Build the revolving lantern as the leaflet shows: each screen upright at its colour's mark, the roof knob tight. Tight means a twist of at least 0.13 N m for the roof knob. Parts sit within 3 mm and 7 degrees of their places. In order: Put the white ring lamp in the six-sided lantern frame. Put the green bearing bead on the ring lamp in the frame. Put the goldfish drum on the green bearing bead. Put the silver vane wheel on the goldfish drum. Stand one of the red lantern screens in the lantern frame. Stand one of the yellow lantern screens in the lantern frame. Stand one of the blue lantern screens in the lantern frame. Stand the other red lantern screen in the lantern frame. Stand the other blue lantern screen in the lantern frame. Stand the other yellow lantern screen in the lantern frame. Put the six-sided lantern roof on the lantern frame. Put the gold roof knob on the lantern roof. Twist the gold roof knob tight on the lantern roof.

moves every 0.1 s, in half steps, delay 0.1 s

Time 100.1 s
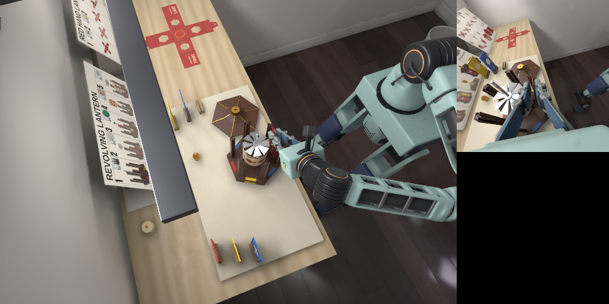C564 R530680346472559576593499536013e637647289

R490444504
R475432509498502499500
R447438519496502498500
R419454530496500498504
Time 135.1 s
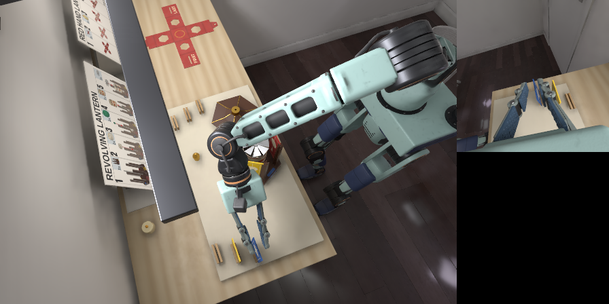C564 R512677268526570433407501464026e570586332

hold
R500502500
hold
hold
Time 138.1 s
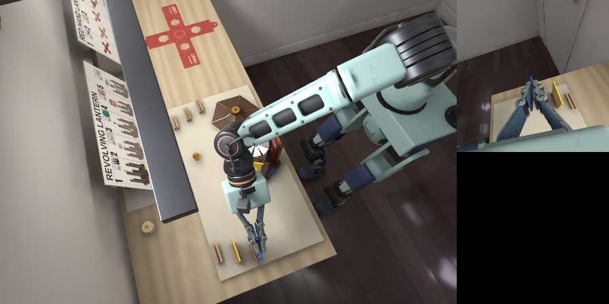C564 R513674268521570431404500471002e574582333

R514436562501534498500
R515444564501536498500
R517452565501534498500
R514456566503534499500
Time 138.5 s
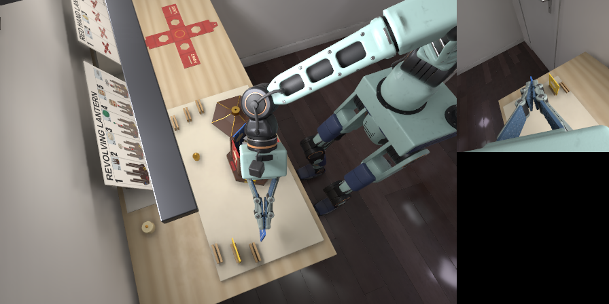C564 R516660281503570428400501497002e588565343

R516458567503534499500
R515460569501534498500
R514466571501534498500
R516468571501534498500
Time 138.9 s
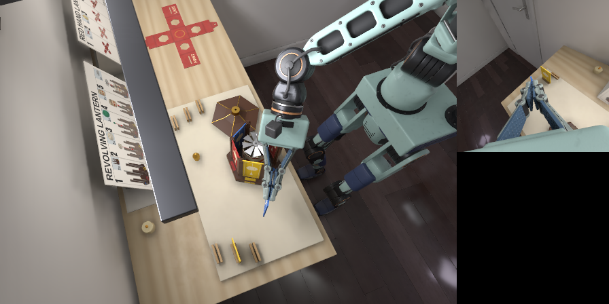C564 R519650296484570430403501523002e603554357

R519468575503534499500
R519470581503534499500
R520476588501534498500
R520484588501532498500
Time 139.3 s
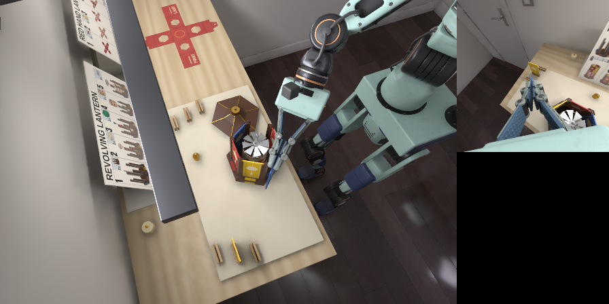C564 R523643313467570437412501548002e619548376

R517498574501524498500
R513512553503514499500e528506542
R506518528503506499500e509504521
R502514512e499500502
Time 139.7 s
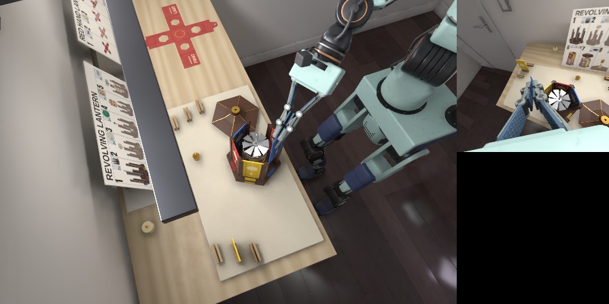C564 R527642329456571444422502563002e630549391

R500510504
R500506500
hold
hold
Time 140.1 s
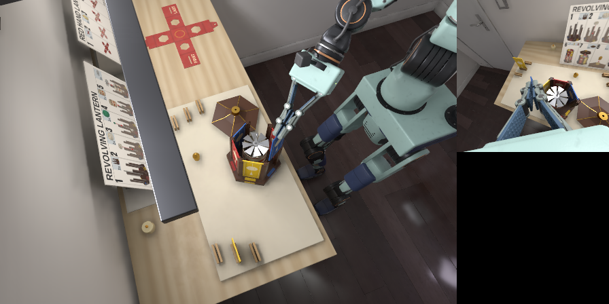C564 R527644330456571445423502564002e630549391

hold
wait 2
R497502501
R497506503
R497508503
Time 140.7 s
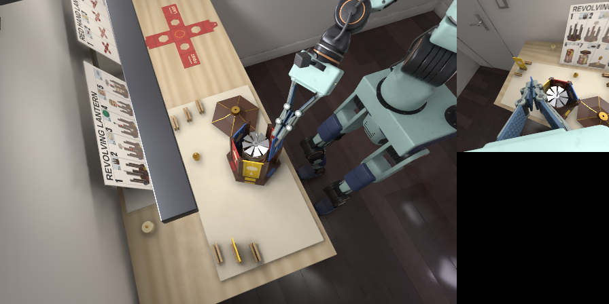C564 R527645331456571445423501563002e629549391

R499508502
R500508500
R500510500
R500510500
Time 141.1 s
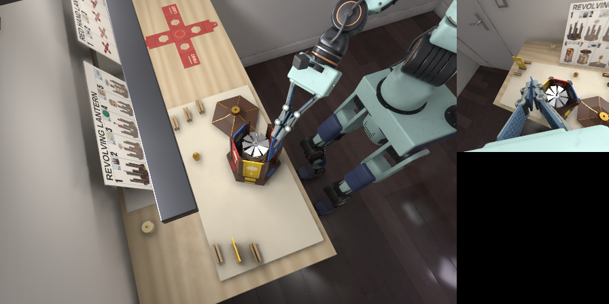C564 R527647331456571445423501563002e628549390

R500508500
hold
hold
hold
R502514501500502500500
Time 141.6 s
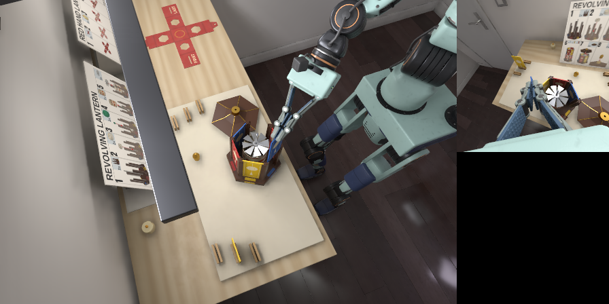C564 R527648331456571445423501564002e627549389

R503528499
R503534499502502501500
R501536498
R503542499501500503500
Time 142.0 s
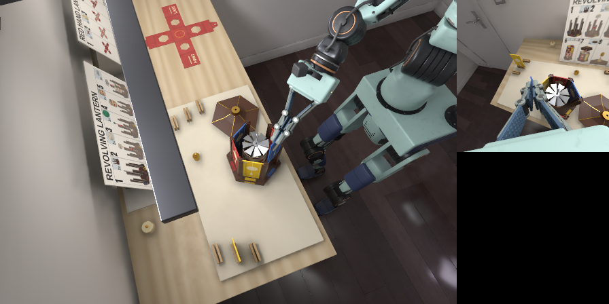C564 R527653331455571446424501564002e625548386

R503546499
R500550500
R500552500
R500552500
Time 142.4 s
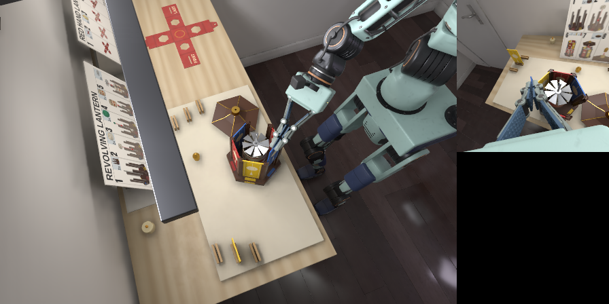C564 R527663330455571446423500564002e618549376

R500552500
R500550500
R499542502e461520441
R501530503
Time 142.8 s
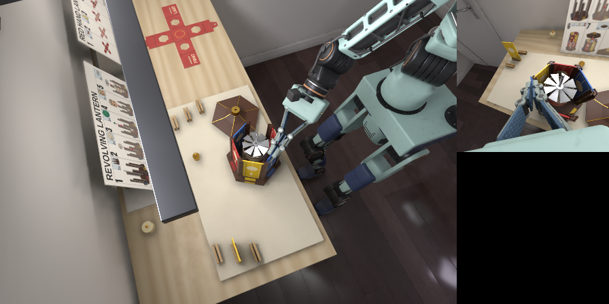C564 R527674330455571446423500564002e608552361

R500516500502500501500
R500508500
R500504500500500500510
R500502500500500500507
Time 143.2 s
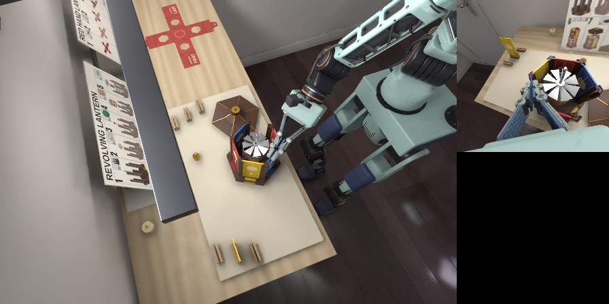C564 R527679331454571446423500564002e604555355

hold
hold
hold
hold
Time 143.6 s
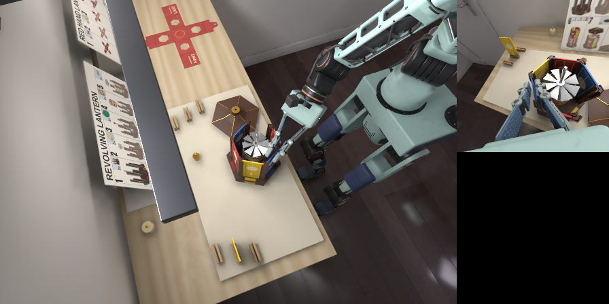C564 R527679331454571446423500564013e604555354

R500482500
R498466499
R495460491501496498500
R490466477501490498500
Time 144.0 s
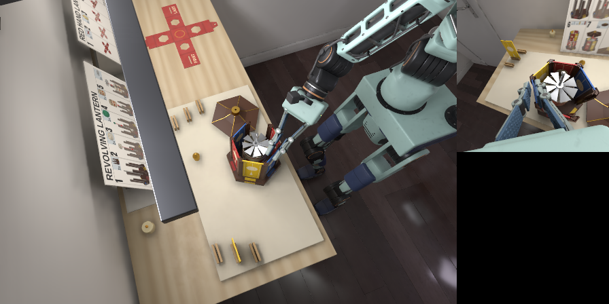C564 R527674330454571446423500564013e607553359

R478474452503480497500
R468484435506472496504
R463492427506466496500
R465496427505464498506
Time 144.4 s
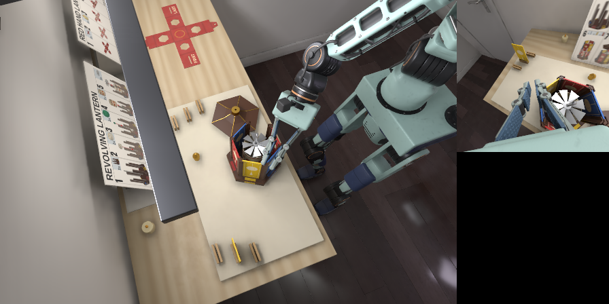C564 R522669319466574442414500551016e607553358

R466498430505464498500
R469500433505466498500
R469502433506466500500e454542444
R470504436506466500505
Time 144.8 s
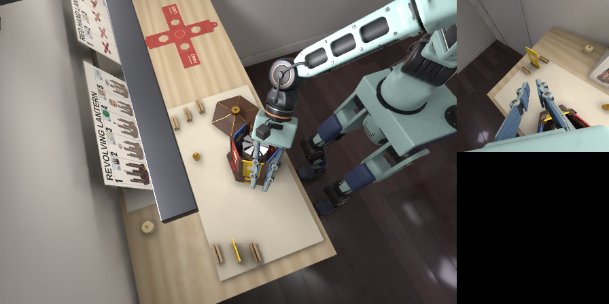C564 R515669304484577439403500525019e597560345

R469504433504464500500
R468506435504466500500
R469508433506466500500
R468510431506466502500
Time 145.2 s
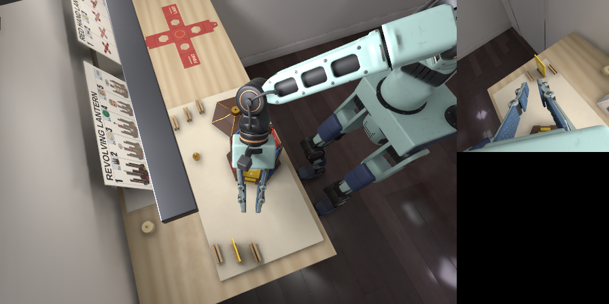C564 R508670289501581441400500498024e586571335

R466512426506466502500
R464516425506468502500
R470520431504474502500
R475522445501482503500
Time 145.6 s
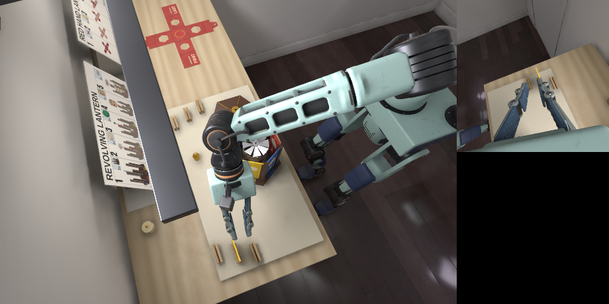C564 R501674274515584447404501474024e574586328

R484518465
R493510484
R499504493
R499502497
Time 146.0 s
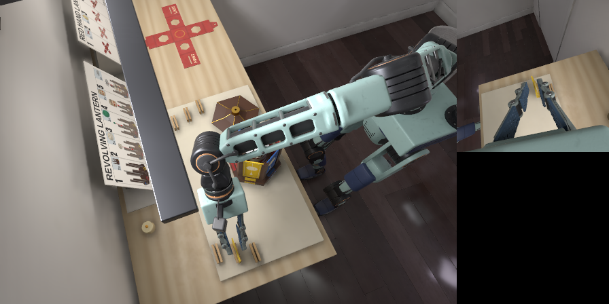C564 R498677267517584449405500468024e568596326

hold
hold
hold
hold
R502514494501498498500
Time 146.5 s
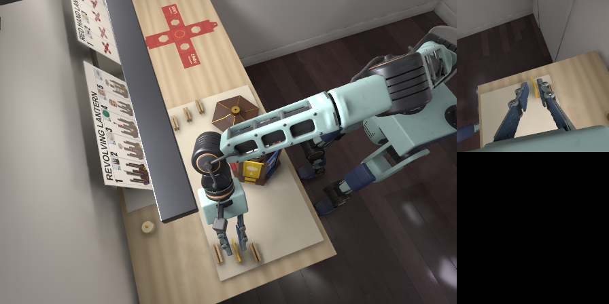C564 R498677267517584448405500469024e569595325

R504526491499496497500
R502532490
R502530494500498500500
R502522496
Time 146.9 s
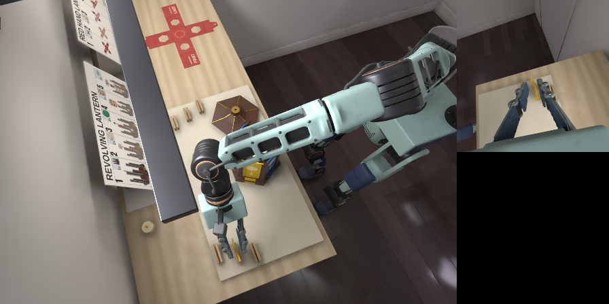C564 R499683266519583448406501467024e567599325

R501514498
R500506500
R500502500
hold
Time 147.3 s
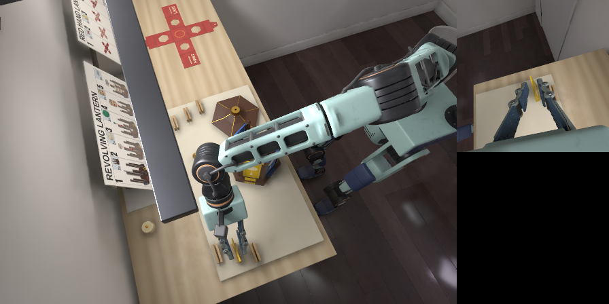C564 R499685265519583448406501466024e566600324

R500502500500500500475
hold
hold
hold
hold
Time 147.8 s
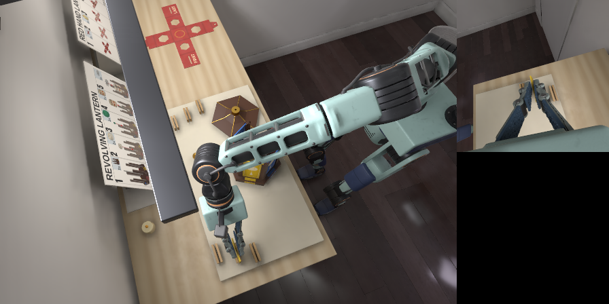C564 R499686265519583448406501466002e566600324

hold
hold
hold
R500480500
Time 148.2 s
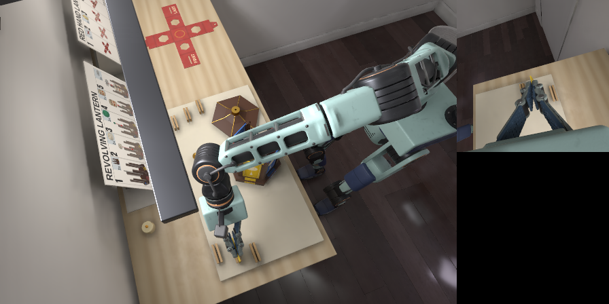C564 R499686265519583448406501466002e566600324

R499460502500502500500
R494444515500510500500
R486440529501522498500
R480438544503530499500
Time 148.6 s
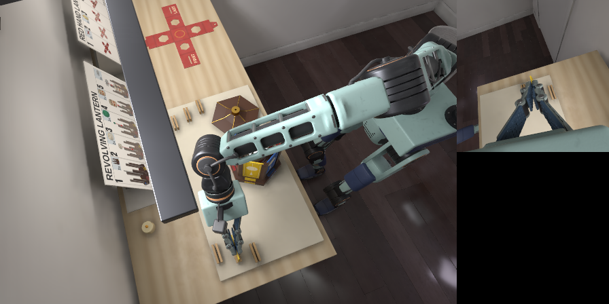C564 R498677267516583447404501471002e568596325

R482442549504534500500
R483444552506536500500e543450507
R487448553509536499500
R490454552512536498500
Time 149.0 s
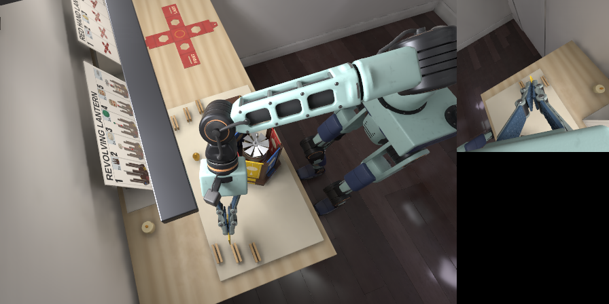C564 R494664278503585448400501497002e575585328

R489458554511536500500
R493460553509536499500
R495464554510536497500
R498468553510536496500
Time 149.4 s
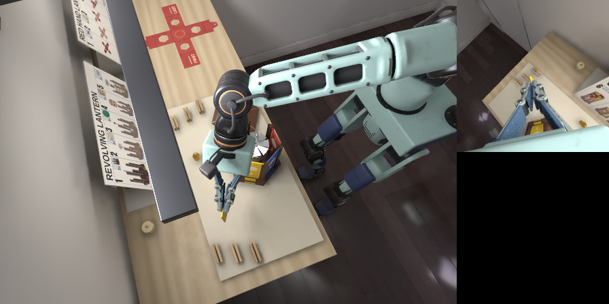C564 R492655289490589455403501524002e584576330

R500470554509536495500
R501470556508538497500
R503472557505538498500
R505476556503536497500
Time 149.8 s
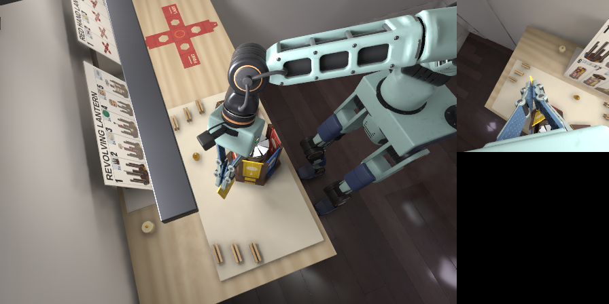C564 R492649301481591464414501550002e591571331

R506476559503536497500
R506478559503538499500
R509480558499538502500e539484501
R511484558498536504500
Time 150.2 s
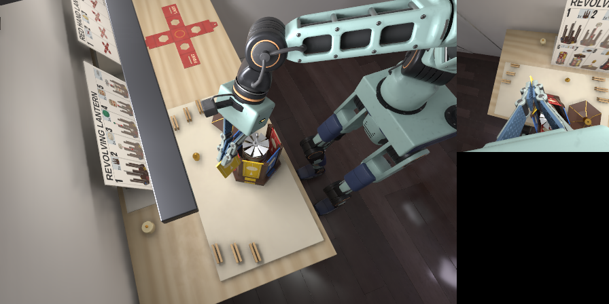C564 R493644314472592472431502573002e599566332

R512484561498538504500
R514486562498538506500
R514488560498536506500
R518490561497536507500
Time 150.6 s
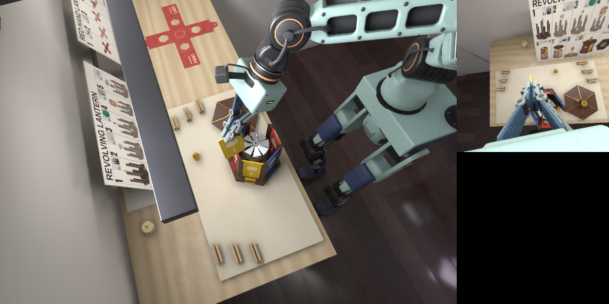C564 R496640327462590479454501589002e608563334

R520492562497538507500
R523494561500536506500
R524498564500536506500
R527500565500536506500
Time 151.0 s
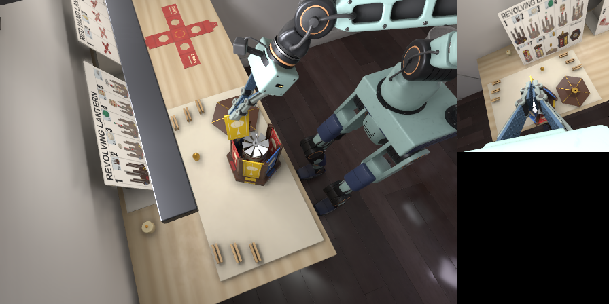C564 R500638341452587489480501598002e618561334

R536502566502536505500
R545510566503538503500
R553516556501536503500
R553520530502524501500
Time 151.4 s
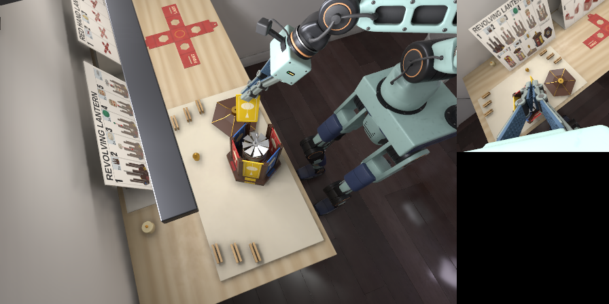C564 R508640356447585503508501600002e627564328

R547524506503514499500
R530520491
R516512487501502498500
R507506492
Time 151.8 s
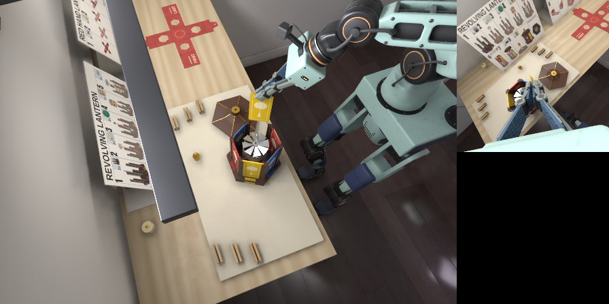C564 R517644357447584509517500599002e635569321

R502502496
hold
hold
hold
